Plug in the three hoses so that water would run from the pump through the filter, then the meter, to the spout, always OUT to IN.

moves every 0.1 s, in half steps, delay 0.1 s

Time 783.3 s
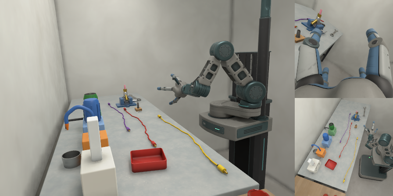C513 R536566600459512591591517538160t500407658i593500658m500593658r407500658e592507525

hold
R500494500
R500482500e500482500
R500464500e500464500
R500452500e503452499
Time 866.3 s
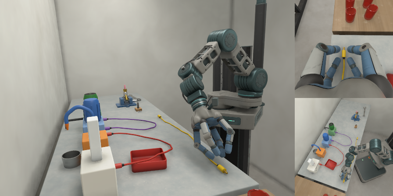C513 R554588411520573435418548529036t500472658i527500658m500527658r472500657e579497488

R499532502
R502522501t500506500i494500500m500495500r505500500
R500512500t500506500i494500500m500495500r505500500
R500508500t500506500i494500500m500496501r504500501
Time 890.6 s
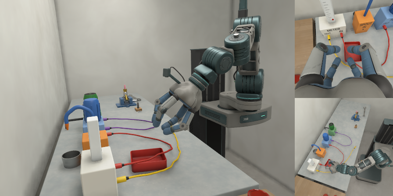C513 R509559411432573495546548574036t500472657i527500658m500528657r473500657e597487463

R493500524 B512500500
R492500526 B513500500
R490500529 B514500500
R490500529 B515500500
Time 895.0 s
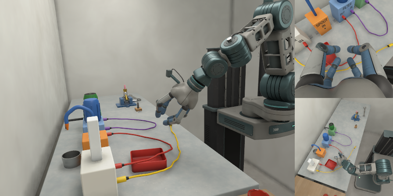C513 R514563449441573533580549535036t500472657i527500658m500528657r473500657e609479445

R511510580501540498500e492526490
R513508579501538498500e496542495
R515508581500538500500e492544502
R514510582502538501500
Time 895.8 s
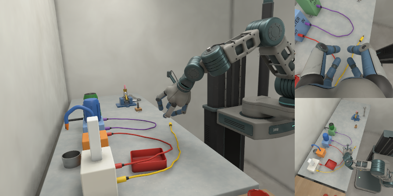C513 R520567483468573560587548488036t500472657i527500658m500528657r473500657e602494447

R510510582501538498500e455530516
R511510580503538499500e455530516
R511514580502538501500e449530518
R512522578500538500500e448540523
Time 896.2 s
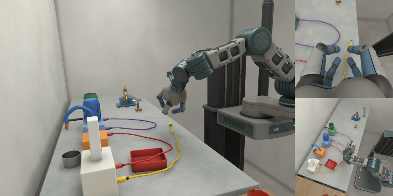C513 R522569498483573566581548467036t500472657i527500658m500528657r473500657e595499450

R511534573500534500500e451548525
R510540563500530500500e453548523
R507534543500522500500e462542517
R501522523502512501500e477530509
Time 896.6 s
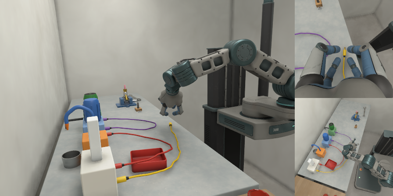C513 R524577514500574568571548448036t500472657i527500658m500528657r473500657e583510455

R502512511502504501500
R504508505500502500500
R501502503
R499502502
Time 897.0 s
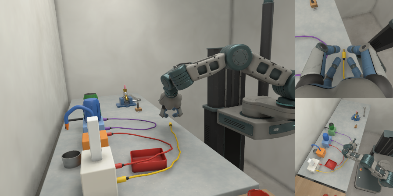C513 R525579515502573568569548446036t500472657i527500658m500528657r473500657e582512456

hold
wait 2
R501510498
R501522498e497524501
R499538497501500498500e496546499
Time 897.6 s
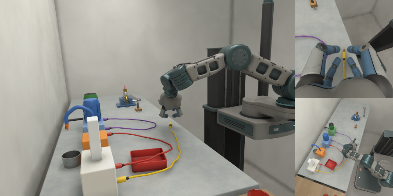C513 R525581515502573568569548446036t500472657i527500658m500528657r473500657e582514456

R499550497e497558501
R499552497e499554502
R501544498t500505500i495500500m500495500r504500500e506544502
R501532498e502532501
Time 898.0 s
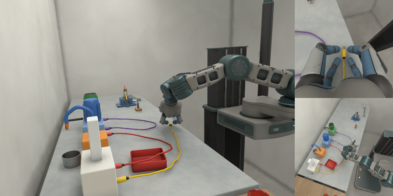C513 R525590515503573568569548446036t500473657i527500658m500528657r473500657e581525456

R501522498t500505500i495500500m500495500r504500500e504524501
R500512500t500505500i494500500m500495500r504500500
Rt500505500i495500500m500496500r504500501
R499506502t500505500i494500500m500497501r502500501
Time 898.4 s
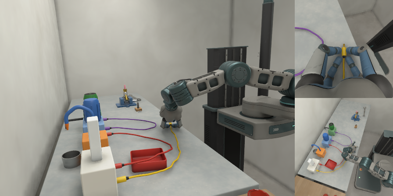C513 R525594514502573568569548446021t500480657i520500658m500519657r480500656e582528456

R499506502t500505500i494500500m500497501r502500501
Rt500505500i494500500m500497501r503500501
R502506501t500505500i494500500m500503501r498500501
Rt500505500i494500500
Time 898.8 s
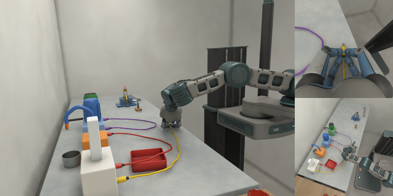C513 R525594514502573568569548446011t500486657i513500658m500516657r484500657e582528456

Rt500505500i494500499m500503500
Rt500506500i493500499r497500501
Rt500501499i495500499
Rt500507496i489500494m500493498r506500498
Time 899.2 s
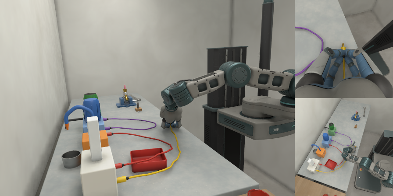C513 R525594515502573568569548446008t500489659i511500659m500516656r483500656e582528456

Rt500508496i488500494r507500498
Ri489500494
hold
hold
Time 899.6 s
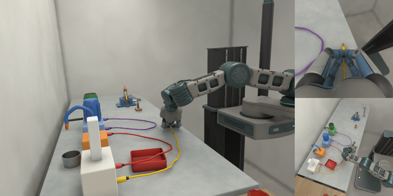C513 R525594514502573568569548446007t500490658i510500659m500515657r484500657e582528456

R501496503m500493497r506500497
R499486502
R498470499500496500500
R497456493500492500500
R496450488500488500500
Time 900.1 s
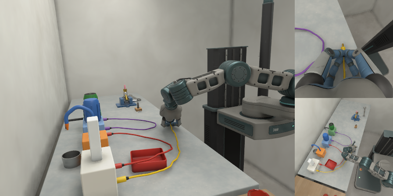C513 R524590514501573568570548448006t500490658i510500659m500515657r484500657e583525456

R493454485500484500500
R493466488500486500500
R497478493500492500500
R498492496500496500500
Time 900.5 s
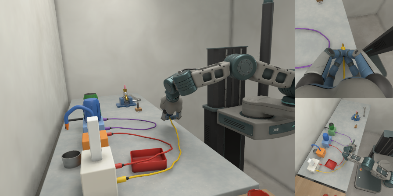C513 R523582512495573568575548454006t500490658i510500659m500515657r484500657e586520456

R499498497
hold
hold
hold
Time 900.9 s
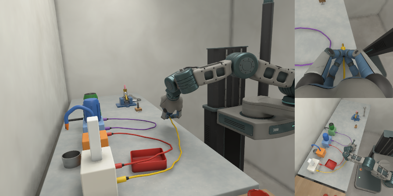C513 R523581511494573568575548455006t500490658i510500659m500515657r484500657e587520456

R496496495500496500500
R493492485500490500500
R488484472502480501500
R481478460502472501500
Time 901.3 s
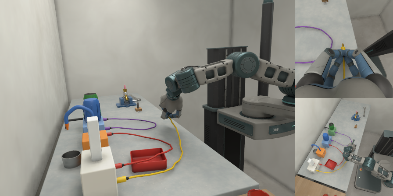C513 R522580509490573568577548459006t500490658i510500659m500515657r484500657e588519456

R475476451502466501500
R473476448501462498500
R472480445501460498500
R471484444502460501500
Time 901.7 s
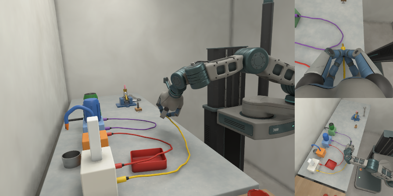C513 R516575498472572563586548483006t500490658i510500659m500515657r484500657e598515454

R469492442501460503500
R469494442501462503500
R469498442500462500500
R470502441500460500500
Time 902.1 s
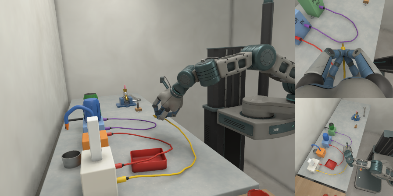C513 R510573487456571555587549505006t500490658i510500659m500515657r484500657e603513455

R470506441502460501500
R469504442501460503500
R467504441499460502500
R469504442499460502500e506482509
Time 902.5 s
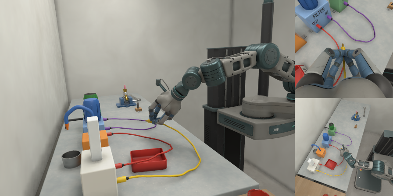C513 R503574474442571541582550530006t500490658i510500659m500515657r484500657e607512456

R469504442499460502500e501470503
R469504442499460502500e494470501
R467508446499460502500e489476502
R463510451501460503500e482484502
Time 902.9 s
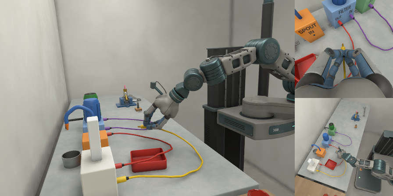C513 R496576460432570520568550554006t500490658i510500659m500515657r484500657e606507457

R460516456500460500500e473490504
R456520458500460500500e462494503
R453524466499462502500e455500506
R450528471499462502500e452510511
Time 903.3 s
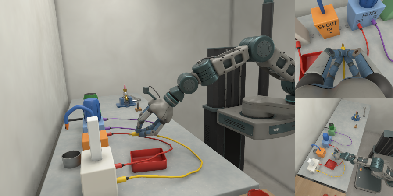C513 R487580450428570501550550571006t500490658i510500659m500515657r484500657e599506457

R451528476499466502500
R455522481499472502500
R466518486497484501500
R474512492497492501500
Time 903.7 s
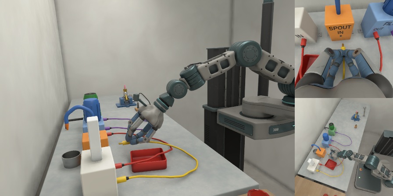C513 R479584445429569488536550579006t500490658i510500659m500515657r484500657e592509459

R483506496
R491504499
hold
R497500501
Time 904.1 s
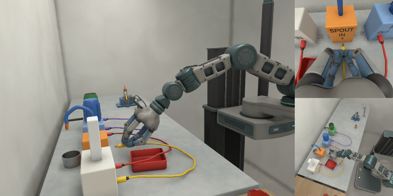C513 R476586444429569485534551579006t500490658i510500659m500515657r484500657e588512459

hold
hold
hold
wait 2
R491502499502500501500
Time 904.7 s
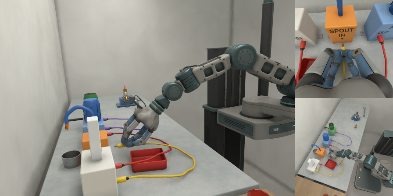C513 R475586444429569486534551579006t500490658i510500659m500515657r484500657e588512459

R482502495502498501500
R478504493501498503500
R482502495
R485500494
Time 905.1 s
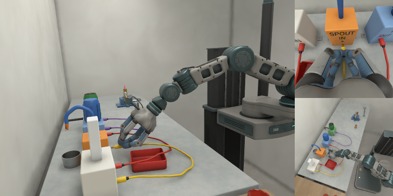C513 R472586443428568485533551579006t500490658i510500659m500515657r484500657e585514457

R485498497
R485502497499500504500
R485500494499500509500
R482500495498500513500
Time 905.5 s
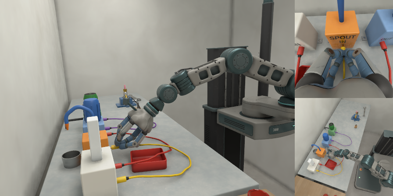C513 R469587442427566485531552579006t500490658i510500659m500515657r484500657e583516457

R476498493496500517500t500507496i489500494r507500497
R471498492497500512500
R470498491499500509500
R462494488r506500498
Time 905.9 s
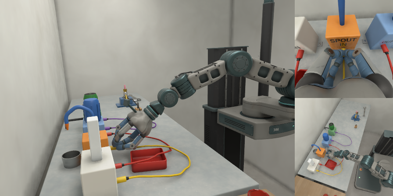C513 R466587441423561484528555578006t500490658i509500659m500515656r485500656e582518457

R457496488
R457496488
Rr508500497
R483510493t500507497i489500494m500490495r508500496
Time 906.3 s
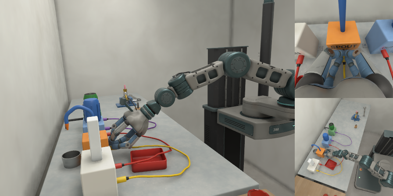C513 R463585440421560484527556578007t500491657i508500658m500517657r484500657e580519456

R485510494i487500494m500489495r510500496
R494510498t500508496i486500493m500487494r511500495
R506510502t500509495i485500492m500486493r512500494e511506505
R515510506t500510495i484500491m500485493r513500493
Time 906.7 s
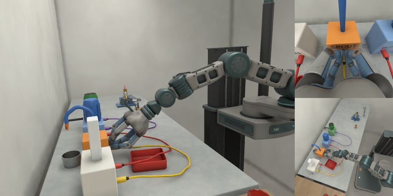C513 R463585440421559484526557578007t500491657i509500658m500517657r484500657e581519456

R520510509t500511494i482500490m500484492r515500492
R520512509t500512493i481500488m500483491r516500491
R516510509t500513493i480500488m500482490r517500491
R511510505t500514493i479500487m500481490r518500490
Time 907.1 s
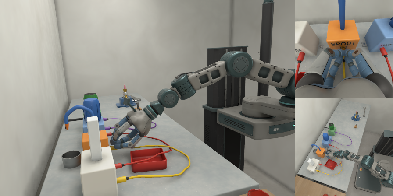C513 R466585441420558484525557578005t500491657i509500658m500515657r484500657e584518457

Rt500514492i478500486m500482489r519500489
R505512503t500515491i476500485m500484490r518500489
Rt500513493i479500487m500489493r513500493
Rt500506497i489500494m500498499r503500499
Rt500502500i498500499m500503503r499500503
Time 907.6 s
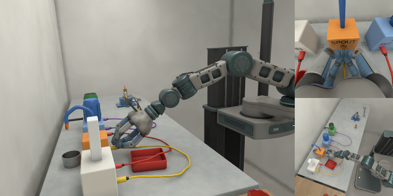C513 R466585441420558484526557578000t500490658i510500659m500510654r488500655e584518457

hold
R502510504t500487499i512500499m500512503r490500502
R502510504i511500498m500515503r490500500
R502510504501498498500t500490499m500517503
R504508501500494500500t500497500m500515504r497500500
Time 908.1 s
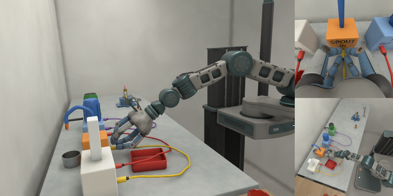C513 R467586442421559483526556578024t500478657i521500658m500521657r478500658e584518458

R503502502500494500500i501500500m500502501r501500500
R506504502498492499500t500501500m500497500
R506506502500492500500
R503506502500494500500i499500500m500497500
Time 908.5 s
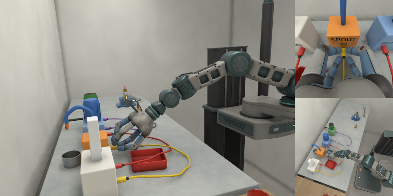C513 R468587442422559479522557580025t500479657i522500658m500523658r479500658e584518460

R503504499m500498500
Rt500501500i499500500
hold
Rt500505500i495500500m500494500r505500500
Ri495500500
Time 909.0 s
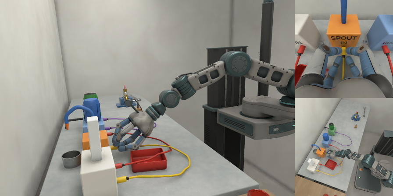C513 R468587442422559478521557580022t500480657i521500658m500521658r480500657e584518460

Rt500505500i495500500m500494500r505500500
Rt500505500i495500500m500499500r505500500
Rt500505500i495500500r501500500
Rt500505500i495500500
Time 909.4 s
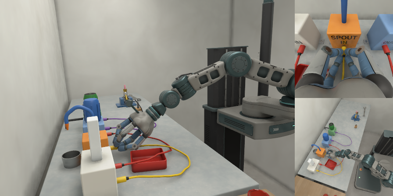C513 R468588442422559478521557580012t500486657i514500658m500517659r483500659e584518460

Rt500505500i494500500m500499499
Rt500505500i494500500
Rt500506499i493500499r501500499
Rt500502499
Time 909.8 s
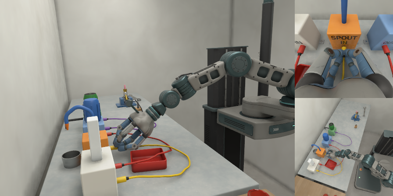C513 R468587442422559478521557580009t500490659i511500660m500518658r483500658e584518460

Rt500508495i488500493m500489495r511500495
R496498499i488500493
R492494497t500508496
R486494495t500509496i487500493m500489495r511500495
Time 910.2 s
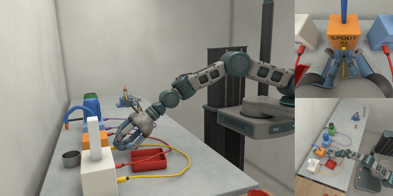C513 R468587442422559478521557580007t500491658i510500659m500516658r484500658e583518460

R478494493i486500492m500488494r512500494
R471496490t500510495i485500492m500487494r513500494
R465496488m500486494r514500494
R461496486t500507496i489500494m500491496r510500496
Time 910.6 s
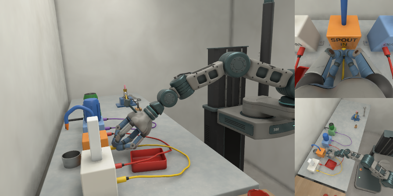C513 R467587441423561479522556580006t500491658i510500659m500516657r485500657e582519459

R463500487
hold
hold
R466498486
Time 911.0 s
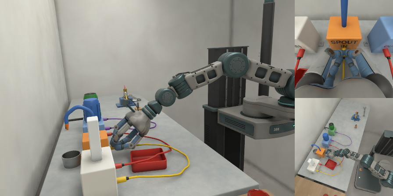C513 R465587441424561479523555580007t500491658i510500659m500517657r484500657e580519459

R467498487
R477500491
R487500494
R497500498
R503500502
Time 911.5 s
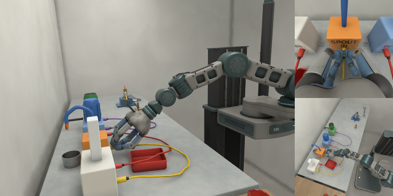C513 R466586441423560479522556580007t500491658i510500659m500517657r484500657e581519459

R505500503
R505500503
R505500503t500508496i487500493m500489495r511500495
Rt500509496i486500493m500488495r512500495
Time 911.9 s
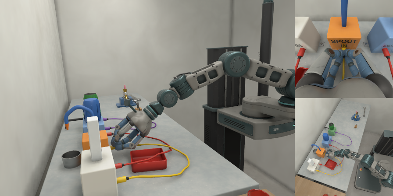C513 R466586441422559478521557580006t500491658i510500659m500516658r485500658e582518460

Rt500510495i485500492m500487494r513500493
Ri484500491m500486493r514500493
Rt500511494i483500490m500485492r515500492
Rt500512493i481500489m500484491r516500491
Rm500482490r518500490
R506500502t500510494i483500490m500485491r515500491
R508496503t500501497i494500494m500493495r507500495
R508492503t500491499i507500498m500502499r497500499
R511488502t500488500i511500499m500506500r494500500
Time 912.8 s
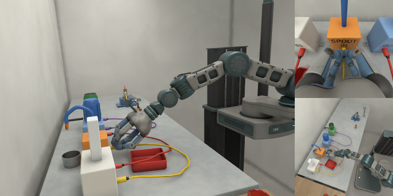C513 R466586441422559478520557580007t500490657i511500658m500516657r485500657e583518460

R512482503t500488501i512500500m500507500r492500500
R512478503t500481501i520500501m500518501r481500501e517488504
R523464506t500481500i520500500m500519500r480500500e529480508
R538440509499500497500r485500500
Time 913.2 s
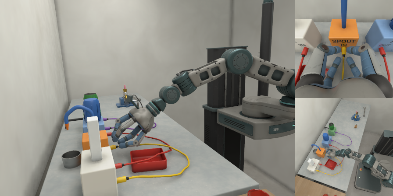C513 R470581442422559478521557580046t500467658i531500658m500532658r468500658e587515461

R551420513501500491500t500493500i508500500
R562412516504500483500e551414503
R566414516506500480500e546410497
R564420517506500477500
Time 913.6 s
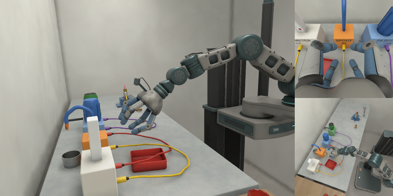C513 R482564446427566480525553581060t500461658i539500657m500539657r460500658e597499462

R553438512505500479500
R536456510504500483500
R521478505
R506490502
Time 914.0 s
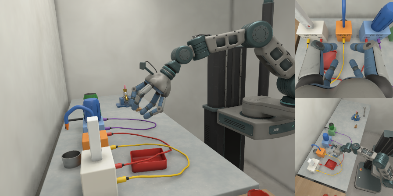C513 R490554448435574482531547582060t500461658i539500658m500539657r460500658e603492462

hold
R500500500501500498500
hold
hold
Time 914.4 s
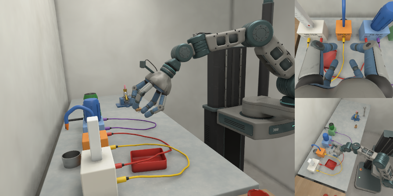C513 R491554448436574482531547583060t500461658i539500658m500539657r460500658e603492462

hold
hold
hold
hold
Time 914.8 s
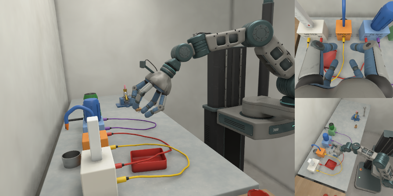C513 R491554448436574482531547583060t500461658i539500658m500539657r460500658e603492462

hold
hold
hold
hold
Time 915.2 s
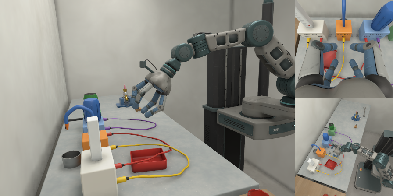C513 R491554448436575482531547583060t500461658i539500658m500539657r460500658e603492462

done
